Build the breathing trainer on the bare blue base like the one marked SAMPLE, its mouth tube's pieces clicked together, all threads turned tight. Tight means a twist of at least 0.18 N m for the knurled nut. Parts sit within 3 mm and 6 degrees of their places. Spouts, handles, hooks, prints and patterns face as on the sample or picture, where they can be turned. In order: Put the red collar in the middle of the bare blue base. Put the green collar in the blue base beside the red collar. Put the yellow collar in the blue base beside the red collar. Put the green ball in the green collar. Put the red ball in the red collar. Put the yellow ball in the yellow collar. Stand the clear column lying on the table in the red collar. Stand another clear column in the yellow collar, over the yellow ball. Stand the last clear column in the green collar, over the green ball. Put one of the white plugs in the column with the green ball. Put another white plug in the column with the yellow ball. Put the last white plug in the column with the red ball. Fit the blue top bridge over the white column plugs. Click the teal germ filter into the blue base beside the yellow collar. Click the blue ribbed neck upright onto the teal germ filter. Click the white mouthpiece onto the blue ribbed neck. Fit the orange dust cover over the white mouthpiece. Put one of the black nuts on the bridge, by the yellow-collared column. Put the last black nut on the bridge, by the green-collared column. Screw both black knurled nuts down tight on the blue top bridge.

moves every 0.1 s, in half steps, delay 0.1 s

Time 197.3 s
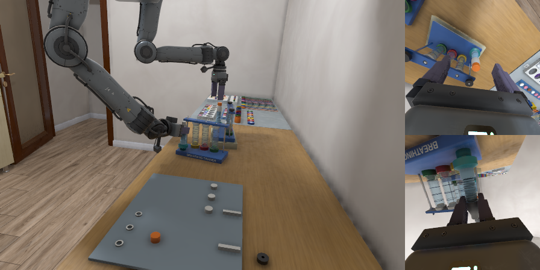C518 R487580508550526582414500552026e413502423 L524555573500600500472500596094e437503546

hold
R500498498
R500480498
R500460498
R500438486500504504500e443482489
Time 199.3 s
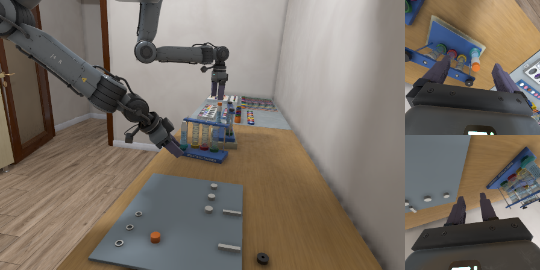C518 R486580442555574539471473592034e384488412 L524555573500600500472500596094e437503546

R496526409493524527500
R496526409493524525500
R494526409493524525500
R492524411493524525500
R492524411493524527500
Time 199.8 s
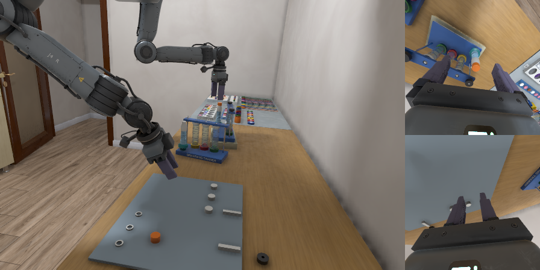C518 R485588414540589520504476597034e390489406 L524555573500600500472500596094e437503546

R494524411493524527500
R494524411493524525500
R492522411493524525500
R492522411493524527500
R492522411493524527500
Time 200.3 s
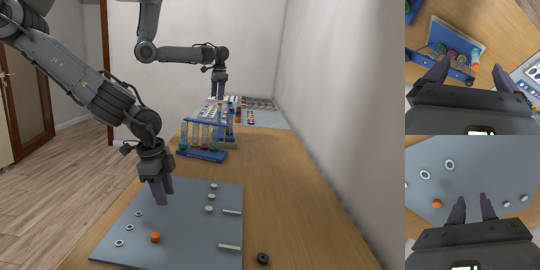C518 R483593391521597508529486595034e398492402 L524555573500600500472500596094e437503546

R494522415493524525500
R493520423493522523500
R495514439494516517500
R497508459497510512500
R496504481497506506500
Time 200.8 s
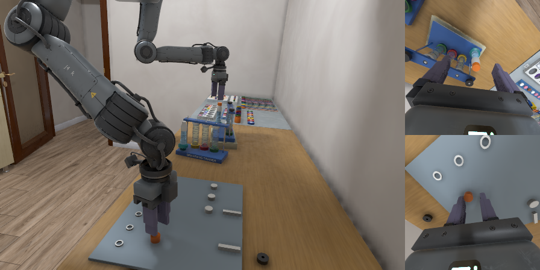C518 R481599370501600501549499587034e414496395 L524555573500600500472500596094e437503546

hold
hold
hold
R500512500
R498524500
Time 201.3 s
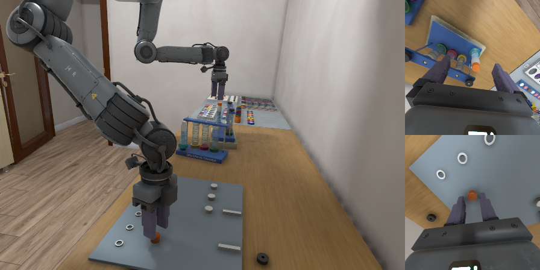C518 R481600369500600500550500587034e415496395 L524555573500600500472500596094e437503546

R500526502
R500522500
R500514500
hold
hold
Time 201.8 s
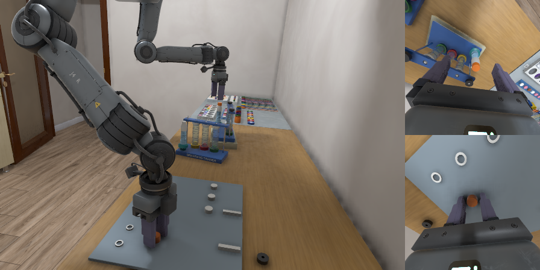C518 R481605370500600500550500587034e417496395 L524555573500600500472500596094e437503546

hold
R500500500500500500466
hold
hold
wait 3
R500488502
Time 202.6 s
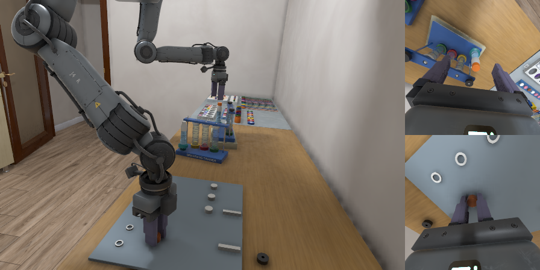C518 R481605370500600500550500587022e417496395 L524555573500600500472500596094e437503546

R500470504
R499462524500494500500
R501464559502488500500
R504468587502484500500
R505472599500480500500
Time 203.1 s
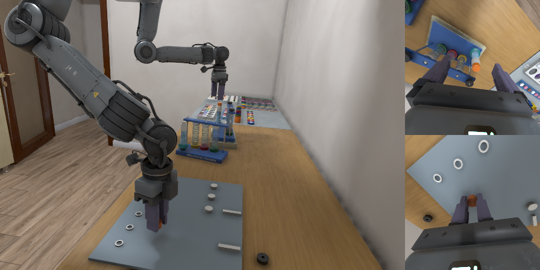C518 R481597376500600500546500589022e412496397 L524555573500600500472500596094e437503546

R505474601500480500500
R505474599500480500500
R505474601500480500500
R505476601500480500500
R505476601502480500500
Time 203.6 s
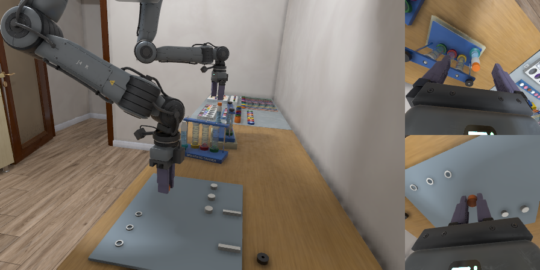C518 R482589407500600500526500597022e404496405 L524555573500600500472500596094e437503546

R505476601502480500500
R505476601500480500500
R505474601500480500500
R505474601500480500500
R505474601500480500500
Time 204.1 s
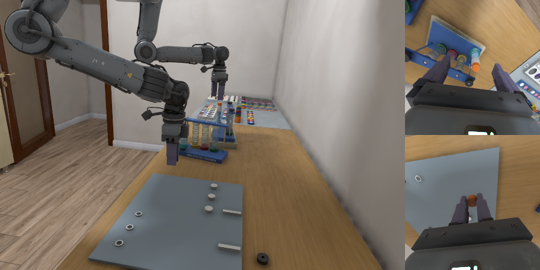C518 R483582435500600500507500600022e406497407 L524555573500600500472500596094e437503546

R505474599500480500500
R505476601502482500500
R505476601502482500500
R505474601500480500500
R505474601500480500500
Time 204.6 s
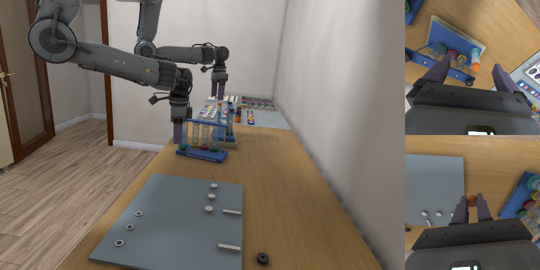C518 R484574463500600500488500599022e417501411 L524555573500600500472500596094e437503546

R505474601500480500500
R505476601500480500500
R505474601502480500500
R503474599502480500500
R503476595500482500500
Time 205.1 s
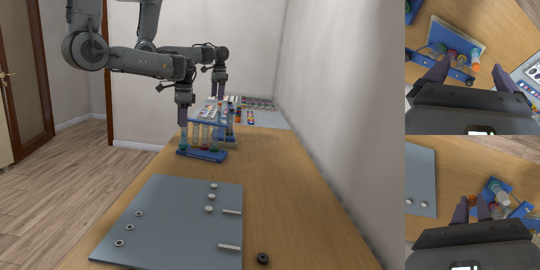C518 R486567491501600500469500595022e430504425 L524555573500600500472500596094e437503546

R504488575500486500500
R503508547500490500500
R500516520
R501510506
R500502502
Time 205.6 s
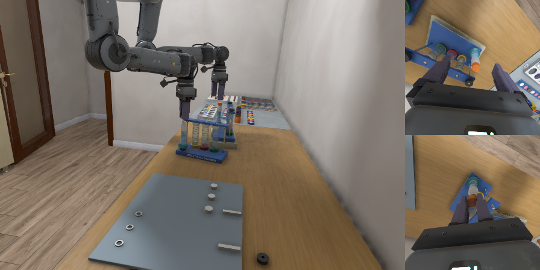C518 R486567506501600500460501592022e437504432 L524555573500600500472500596094e437503546

hold
hold
R502510500500500502500
R502518500500500504500
R502516500
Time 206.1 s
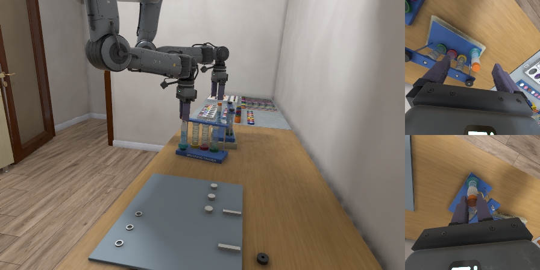C518 R487569506499600500460500592022e437504433 L524555573500600500472500596094e437503546

R500514500500500502500
R500512500
R500512500
hold
hold
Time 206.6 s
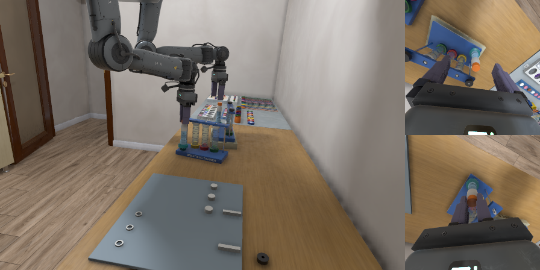C518 R487572506498600500460500592022e438504433 L524555573500600500472500596094e437503546

R498510498
R496516496
R495520493498500502500
R495522491
R493524491
hold
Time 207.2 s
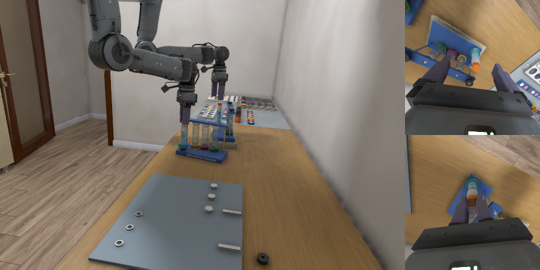C518 R487572506498600500460500592022e438504433 L524555573500600500472500596094e437503546

hold
hold
R493530489
R491536487
hold
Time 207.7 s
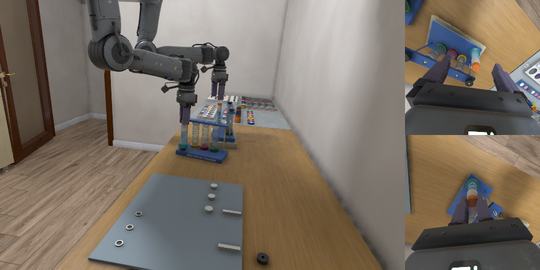C518 R487573506498600500460499591023e438504433 L524555573500600500472500596094e437503546

R491530489496500502500
hold
hold
R495520491
R497514494498500502500
R498508496500500500500
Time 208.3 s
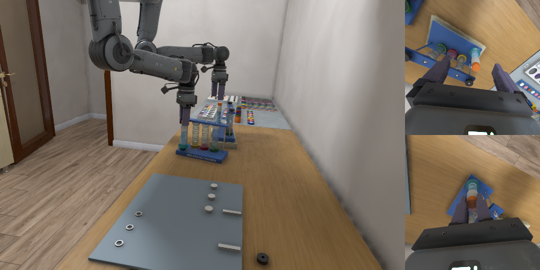C518 R486573506498600499459500591022e439504433 L524555573500600500472500596094e437503546

R500502498500500500510
R500500500500500500508
hold
hold
hold
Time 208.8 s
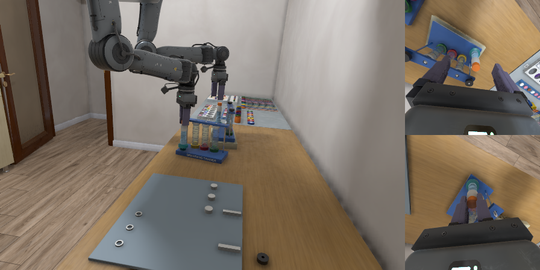C518 R486573506499600500459500591030e439504433 L524554573500600500472500596094e437503546

hold
R500498500
R500488500
R500476500
R500462500
R500454500
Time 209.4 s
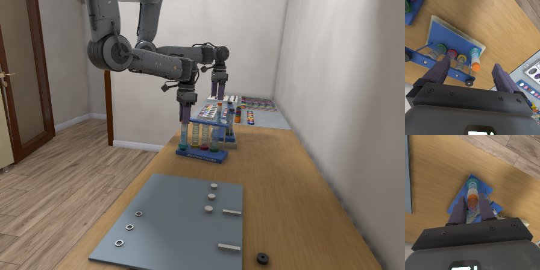C518 R487569506498600500459500591030e436504433 L524555573500600500472500596094e437503546

R500460500
R500472500
R500486500
hold
hold
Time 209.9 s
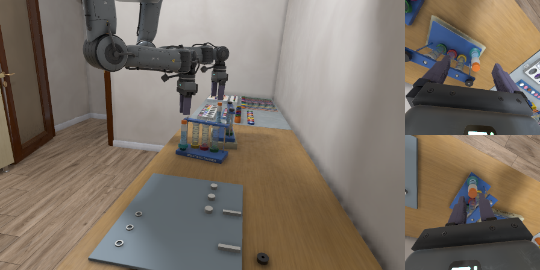C518 R487561506498600500459500591030e434504435 L524555573500600500472500596094e437503546

hold
hold
hold
R500500502
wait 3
B502500504
B506498518
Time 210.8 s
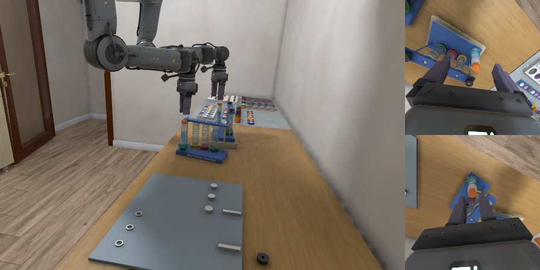C518 R486561506498600500459500591030e434504435 L524555573500600500472500596094e437503546

B510494536
B515492550
B518491557
B517491558
B515492550
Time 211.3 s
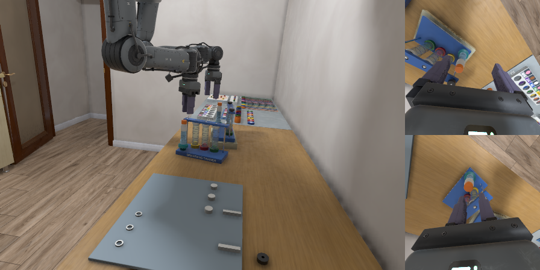C518 R491561511499600499443500582030e452504431 L515554584500600500455500589094e435503541

B511494536
B505497518
hold
hold
hold
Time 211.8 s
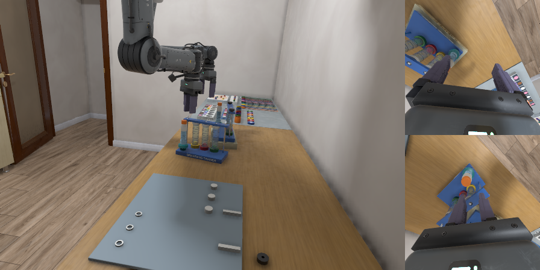C518 R491561513499600499437500578030e459504431 L510555587500600500449500586094e434503539

hold
hold
R498504480500504500508
R497508455500508500500
R492514429500512500500
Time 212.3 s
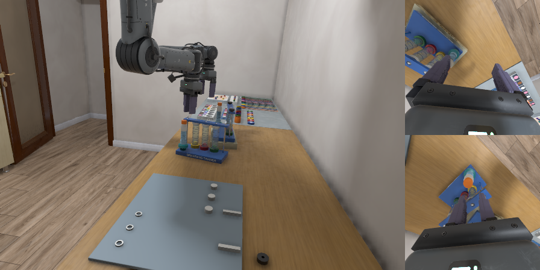C518 R491562510499600499439500579030e458504429 L510555588500600500449500586094e434503539

R490516410500516500500
R491518398500518500500
R492520394500518500500
R490520394500518500500
R490520394500518500500
